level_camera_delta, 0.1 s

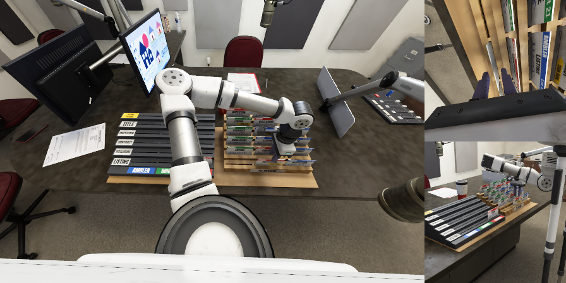R 258 508 317, 1 100 1, 2 -1 100, 26. Base. Head 2 52. Camera 634, 0 79 61, 100 0 0

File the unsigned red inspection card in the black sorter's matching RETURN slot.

R500504500 B500500500
